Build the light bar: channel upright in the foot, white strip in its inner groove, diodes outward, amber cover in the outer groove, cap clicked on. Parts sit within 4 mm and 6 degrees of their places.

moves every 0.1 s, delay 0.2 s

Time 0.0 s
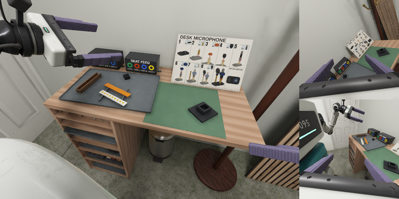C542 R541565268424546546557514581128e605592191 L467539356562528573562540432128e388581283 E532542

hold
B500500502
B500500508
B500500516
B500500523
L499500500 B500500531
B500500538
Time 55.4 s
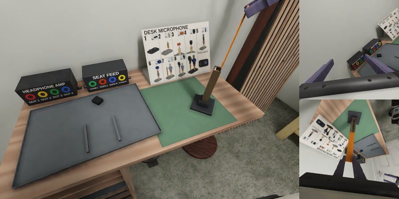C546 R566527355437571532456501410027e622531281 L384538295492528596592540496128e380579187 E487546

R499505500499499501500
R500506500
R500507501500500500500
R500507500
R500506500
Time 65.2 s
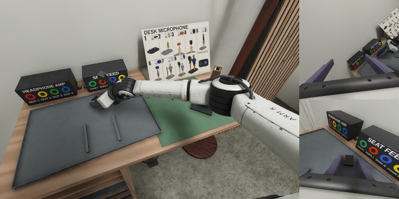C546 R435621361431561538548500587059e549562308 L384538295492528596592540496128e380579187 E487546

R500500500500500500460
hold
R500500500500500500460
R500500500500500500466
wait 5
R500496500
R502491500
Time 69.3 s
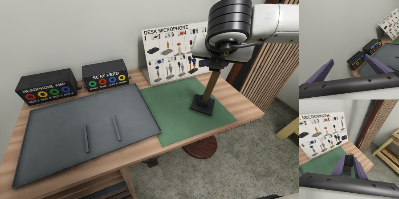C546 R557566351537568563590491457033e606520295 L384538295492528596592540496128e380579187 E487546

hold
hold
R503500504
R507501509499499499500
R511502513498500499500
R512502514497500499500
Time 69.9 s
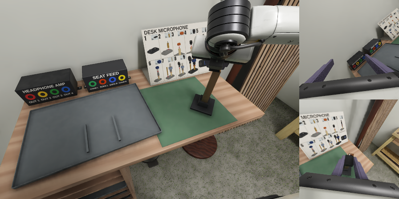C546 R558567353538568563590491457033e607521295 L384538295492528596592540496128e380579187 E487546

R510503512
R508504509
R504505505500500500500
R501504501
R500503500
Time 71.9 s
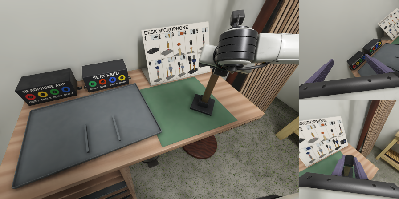C546 R564572358535561572590500456033e613527291 L384538295492528596592540496128e380579187 E487546

R500505500498500500500
R500508500497500501500
R500513499496500501500
R500518499494500502500e500500500
R500520499
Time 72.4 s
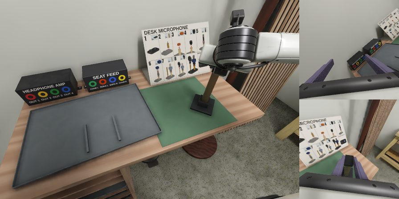C546 R564572358535561571590500456033e613527291 L384538295492528596592540496128e380580187 E487546

R500523498493500503500
hold
R500522498
R500518498495500502500
R500513499496499501500
R501508499498499501500
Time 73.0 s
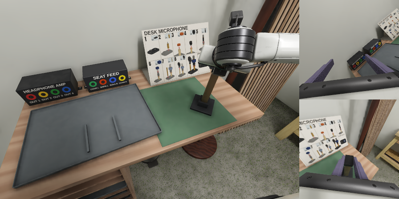C546 R564572359535561571590500456033e613527292 L384538295492528596592540496128e381580188 E487546

R501503499499500500500
R500502500
R500502500499500500500
hold
hold
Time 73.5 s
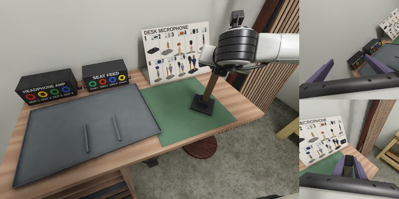C546 R564572358535561571590500456033e613526291 L384538295492528596592540496128e380579187 E487546

hold
hold
R501502500499500500540
R501502500499500500540
R500502500499500500540
R500502500500500500536
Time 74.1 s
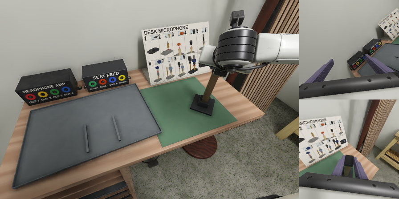C546 R564572358535561571590500456033e613527290 L384538295492528596592540496128e380580187 E487546

R500500500
hold
hold
hold
R500499500
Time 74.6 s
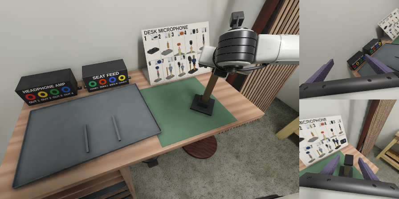C546 R564573358535561571590500456075e613527290 L384538295492528596592540496128e380579187 E487546

R499493499
R499486497
R501478493500498500500
R506473491500495500500
R515477488499491500500
R523482486500487500500
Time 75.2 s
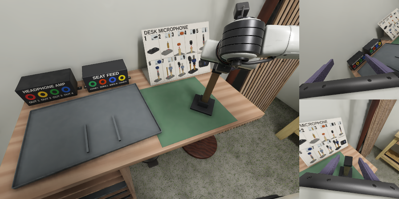C546 R564565356533561572591500458075e616524287 L384538295492528596592540496128e381580187 E487546

R527485485500485500500
R527486485500485500500
R523488487500486500500
R519490490500489499500
R514493494500493499500
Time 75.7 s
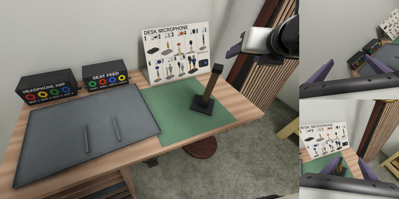C546 R577555348513561578598500483075e633535259 L384538295492528596592540496128e380580187 E487546

R508497496500496500500
R504499498
hold
R500500501500500500500
hold
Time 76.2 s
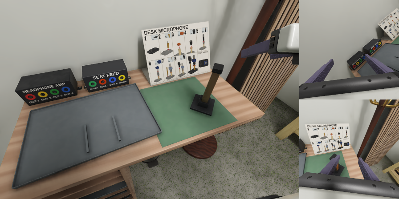C546 R583553345506561579600500493075e636539251 L384538295492528596592540496128e380580187 E487546

R500500500
hold
hold
hold
hold
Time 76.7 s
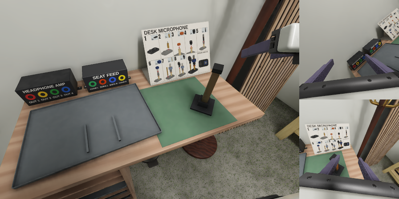C546 R583553345506561579600500493075e636539251 L384538295492528596592540496128e380580187 E487546

hold
hold
hold
hold
hold
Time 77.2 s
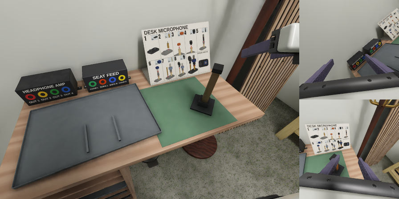C546 R583553345506561579600500493075e636539251 L384538295492528596592540496128e380580187 E487546

done
